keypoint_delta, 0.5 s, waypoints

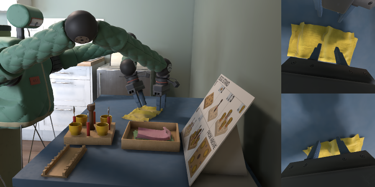R 111 367 1336, -1 100 2, -47 1 -88, 52. L 13 364 1371, 36 91 -19, -46 0 -89, 43. Base. Camera 419, 0 22 98, 100 -2 0

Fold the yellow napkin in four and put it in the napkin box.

R500501500 L526537501543473486536473468 B500500500
